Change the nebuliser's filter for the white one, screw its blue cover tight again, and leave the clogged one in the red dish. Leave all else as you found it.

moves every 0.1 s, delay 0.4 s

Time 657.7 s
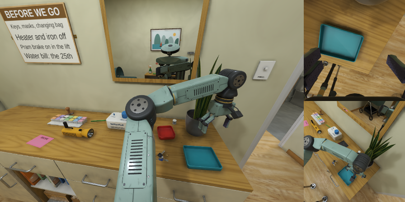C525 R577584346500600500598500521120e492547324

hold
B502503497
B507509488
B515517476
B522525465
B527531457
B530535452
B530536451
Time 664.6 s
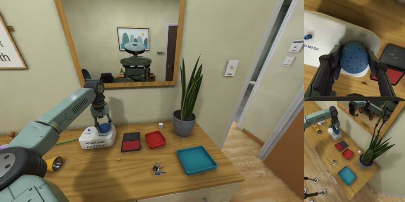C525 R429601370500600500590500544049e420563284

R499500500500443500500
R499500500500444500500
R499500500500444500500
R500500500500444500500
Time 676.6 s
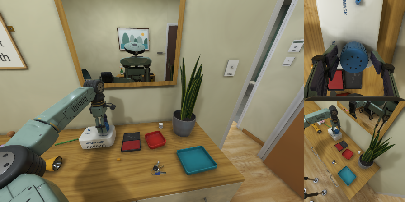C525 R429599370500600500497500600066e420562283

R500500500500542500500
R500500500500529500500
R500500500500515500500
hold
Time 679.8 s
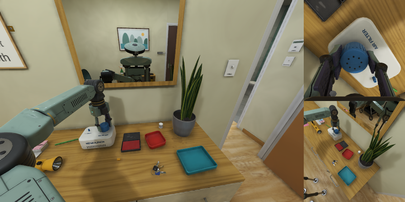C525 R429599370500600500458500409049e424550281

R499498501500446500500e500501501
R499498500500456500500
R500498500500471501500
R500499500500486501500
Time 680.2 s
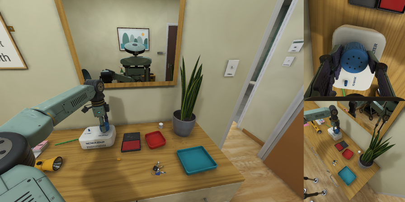C525 R430599370500600500539500408049e424550281

R500500500500495500500
hold
hold
R500495500
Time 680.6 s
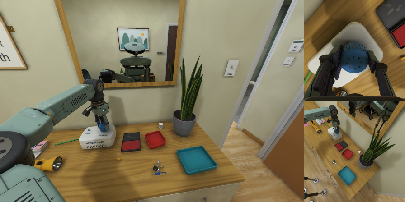C525 R429598370500600500586500449049e424549281

R500488500500501500500
R501479498500502500500
R501475495500503500500
R502479484500503500500
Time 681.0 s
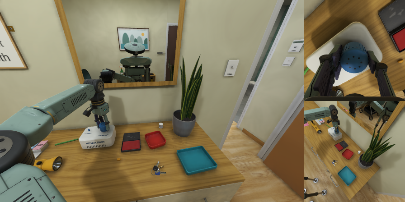C525 R429598370500600500589500453049e424548281

R503489471500504500500
R504500459500504500500e486497461
R505509454499504500500
R506517452499504499500
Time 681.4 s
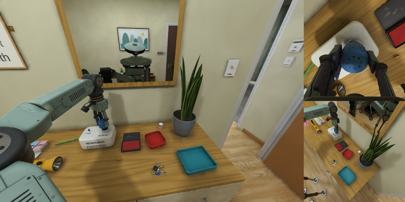C525 R430591369500600500587500451049e426545280

R506522453499504499500e483514457
R505529459499503499500e481526465
R504536467499503499500e484527471
R502539480499504499500
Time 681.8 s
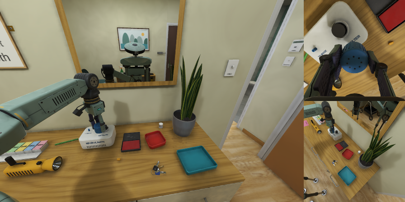C525 R431589354499600501584501446049e421543265

R502539490499504500500
R501533496500504500500
R500526499500504500500
R500518499500503500500
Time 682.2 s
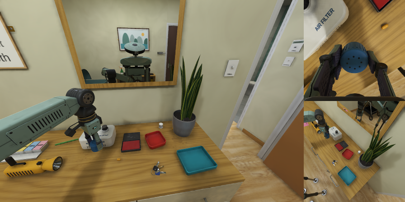C525 R434602336500600500581501442049e414551248

R500511500500503500500
R500507500
R500504500500501500516
hold
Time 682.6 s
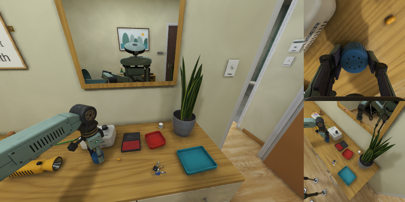C525 R434616333500600500578500437049e412558246

hold
hold
hold
hold
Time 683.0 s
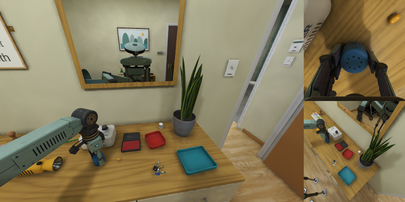C525 R434620333500600500576500435050e411559246

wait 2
R500494500
R500486500500499500500
R500473500500497500500
R499462502500496500488
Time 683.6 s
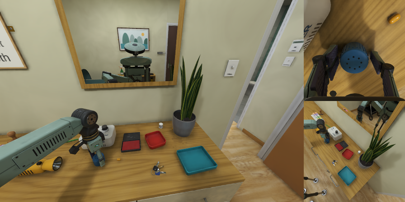C525 R434620333500600500576500435065e411559246

R499456509500495500500e507483509
R498458518500494500500
R496465531500494500500
R495471543500494500500
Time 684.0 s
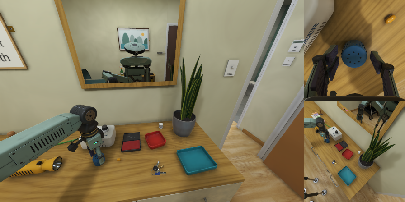C525 R434614333500600500577500436065e412556246

R494480549500494500500
R494487551500494500500
R495494547500494501500
R495498541501495501500
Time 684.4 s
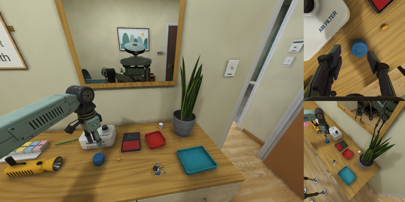C525 R433596341500600500582500443053e416548254

R496501528501497501500
R497503516501498501500
R499503507
hold
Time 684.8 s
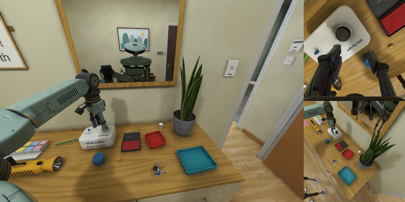C525 R431589362501600499587499450053e422546274

hold
hold
R499505500
R500510500
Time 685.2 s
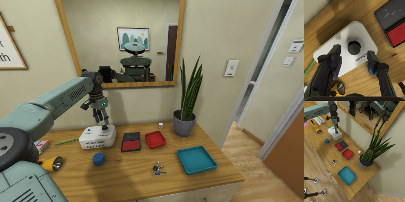C525 R429589370500600500588500453053e426547282

R500515500
R500517500
R500515500
R500510501500500500465
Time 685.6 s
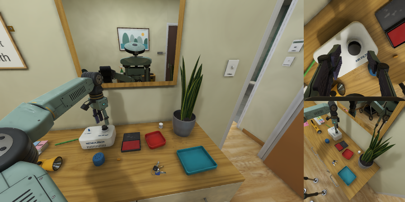C525 R429590370500600500588500453053e425548282

R500506500
R500503500
R500502500
hold
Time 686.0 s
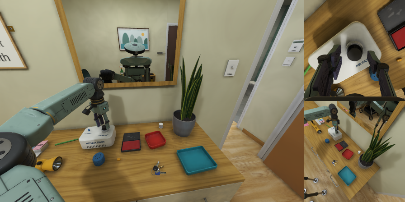C525 R429597370500600500588500453053e424550281

hold
R500494500500501500490
R501488500500503500490
R505481500500507500500
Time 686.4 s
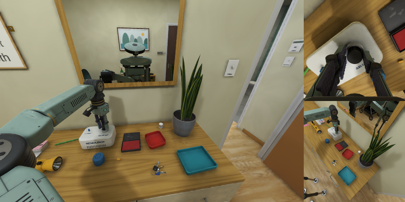C525 R429599370500600500588500453029e423551281

R513479499500509500500
R527485498500512500500e504496503
R539495497499513500500
R547504498499514500500
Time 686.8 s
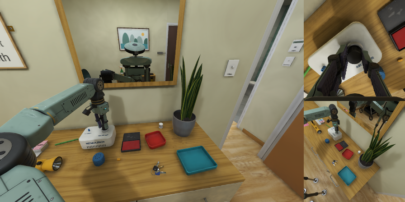C525 R429596370500600500587501452028e424550281

R550508498500514499500
R551510497500513499500
R551510497500513499500
R551509497500514499500
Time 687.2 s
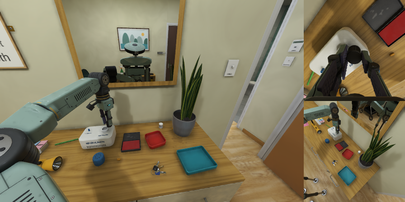C525 R440590370499600500578501438028e426548282

R551509497500514500500
R552510497500514500500
R552510497500514499500e512505521
R549510497500513499500e513507522
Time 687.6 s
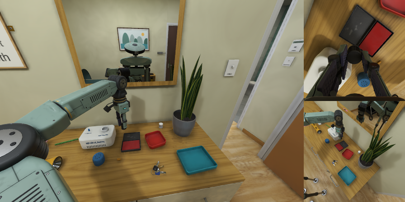C525 R462594369500600500564500423028e428547286

R548510497500513500500
R544511497500512500500
R535511498500510499500
R522510499500508499500
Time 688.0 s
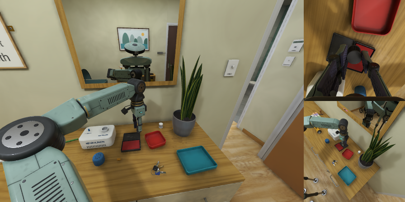C525 R484598367500600500546500411028e433548294

R511509500500505500500
R505505500
hold
R500500500
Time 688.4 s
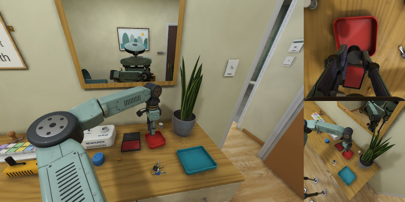C525 R503603366500600500530500405028e439550302

hold
R499501500
R499506501
R499512501
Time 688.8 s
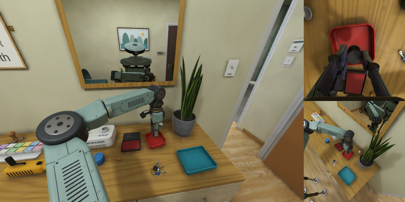C525 R506605366500600500526500403028e441551304

R500518501
R500521501
R500518501
R500512500
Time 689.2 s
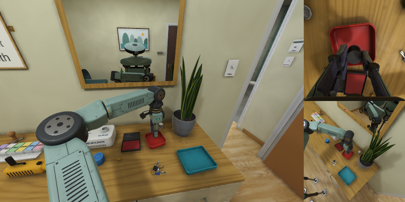C525 R506607366500600500526500403028e440551304

R500507499
R500504500500500499516
hold
R500501500500500500500
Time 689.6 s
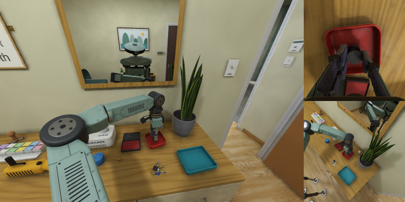C525 R506615367500600500526500403028e440555305

hold
hold
hold
hold
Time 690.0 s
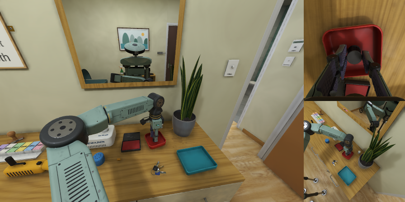C525 R506616367500600500526500403034e439556305

hold
R500494500500499500500
R500487501500497500509
R501479505500494499500
R504476512501492497500
R509479527502490495500e512499510
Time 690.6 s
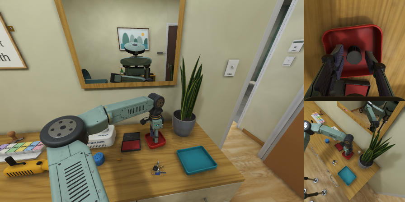C525 R506617366500600500526500403044e439556305

R514487540503488493500e518506518
R517496547503488493500e522509522
R517500549504488494500e525510523
R515502544504489495500
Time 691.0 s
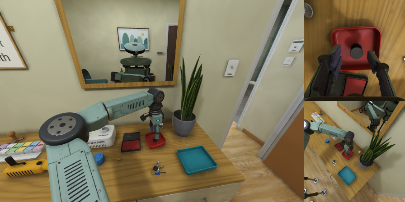C525 R506609369502600501533500406053e441552305

R512505536503491496500
R508507525502493498500
R504508513
R502505505501498500500
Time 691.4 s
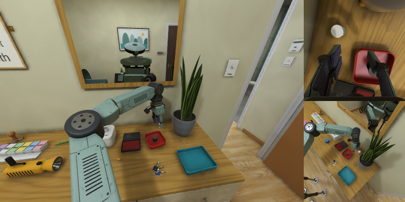C525 R513605388511599506549499413053e451556314

R500502501501499500500
hold
R500500500
R500501500
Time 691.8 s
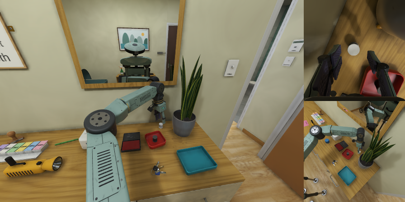C525 R517608399514599509558499418053e458559320

R501505500
R501510501
R501514501
R500516500
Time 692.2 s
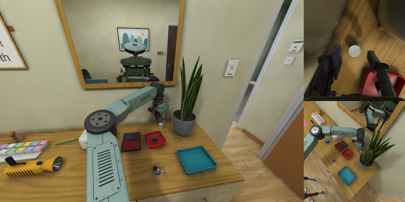C525 R517608399514599510558500419053e458559320

R500514500
R500510500500500500466
R500506500
R500504500
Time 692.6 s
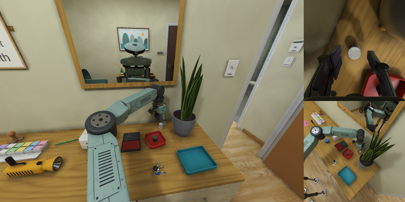C525 R517612400514599510558500419053e457560320

hold
hold
hold
hold
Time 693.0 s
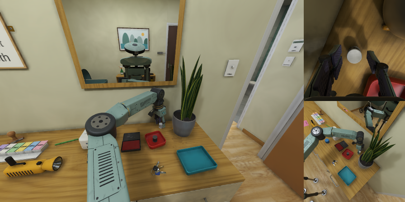C525 R517617400514599510558500419048e456563320

hold
hold
R500494500500499500500
R498487500500498500500
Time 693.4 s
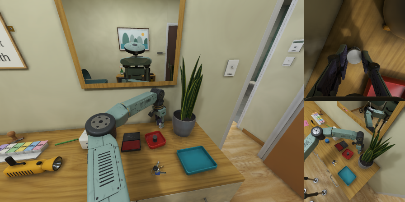C525 R517617400514599510558500419028e456563320

R492477497500497500500
R483471494500496500500
R470473490500495500500
R458479487500493500500
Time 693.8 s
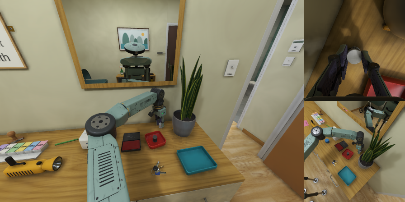C525 R517616400514599510559500419028e457562320

R452485484499493500500
R451490483499494500500
R451491484500494500500
R450490484499493500500
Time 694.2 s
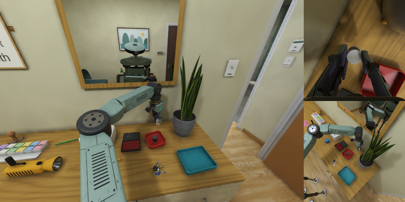C525 R510606397513599511563500423028e452557316

R452490484499493500500e477498474
R451491484500493500500e478499473
R450491483500493500500e480498473
R450490483499493500500
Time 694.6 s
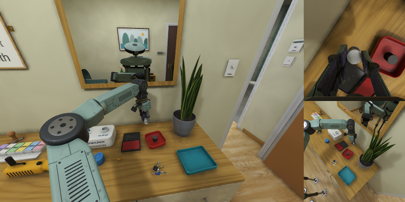C525 R489600390512598513571501430028e439553303

R450490484499493501500
R450491484500493501500
R451491484500494500500
R453491484499494500500
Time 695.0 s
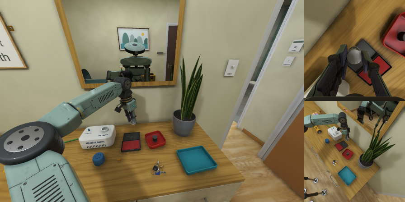C525 R467596383511598514578500438028e429552291

R457493486499494500500
R464495488500495500500
R475498492500496501500
R485500495500497501500
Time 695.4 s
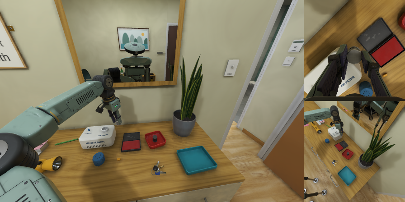C525 R446591376509598515584500446028e423550280

R494500498
R498500499
hold
hold
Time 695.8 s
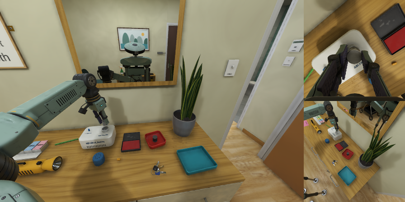C525 R430589371508599515588500452028e420550274

R501506500
R502511499
R501515499
R500516500
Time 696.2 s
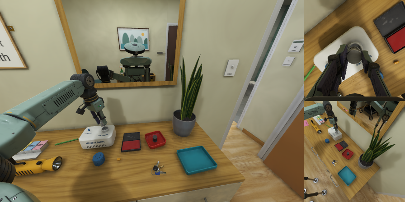C525 R429589370508599515589500453028e420550273

R500514500e495510500
R500511500
R500507500
R500504500
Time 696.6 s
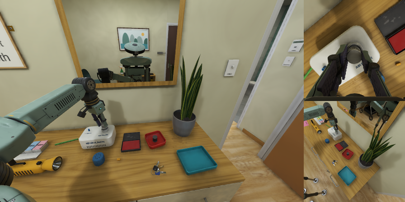C525 R429594370508599515589500453028e419551272

R500502500
hold
hold
R500501500500500500516
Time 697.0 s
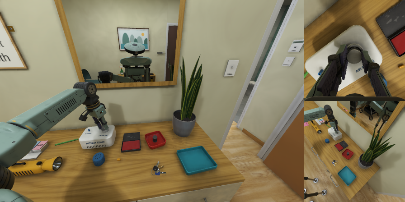C525 R429599370508599515589500454028e418555272

hold
hold
hold
hold
hold
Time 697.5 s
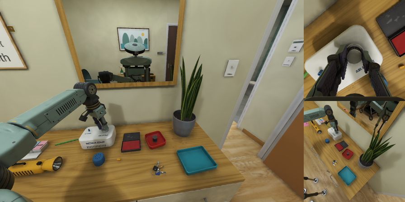C525 R429599370508599515589500454032e417555272

R500497500
R500491500500501500500
R500483498499502500530
R501477494499503501500
R503478484498504501500
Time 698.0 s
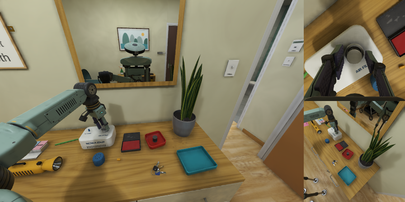C525 R429599370508599515589500454044e417555272

R504488469496505502500
R505499458495505503500
R506507452494505503500
R506515451494505503500
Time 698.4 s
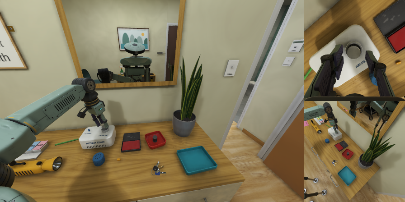C525 R429592369508599514587500451049e419552272

R506522453494505503500
R505526461495505503500e493509471
R504529471496505502500
R502526483498504500500
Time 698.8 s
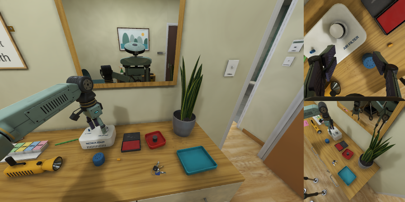C525 R431591352504600507583501445074e417548260

R501519492
R500511497499501500500
hold
hold
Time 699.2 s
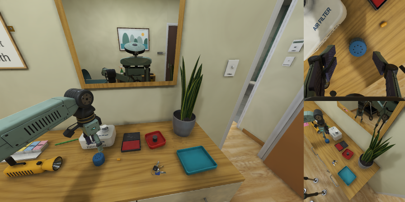C525 R434601336500600501579501439074e414551247

hold
R500504501
R500510501
R501517500
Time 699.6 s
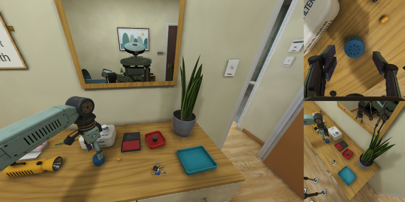C525 R434606333500600500578500437074e413553246

R501522500
R500522500
R500517500
R500512500
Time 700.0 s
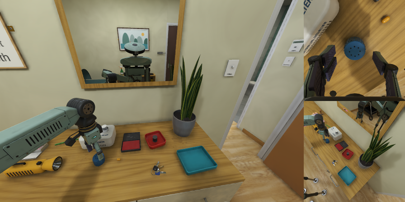C525 R434609334500600500578500437074e413554246

R500508500500500500465
R500505500
R500503500
hold
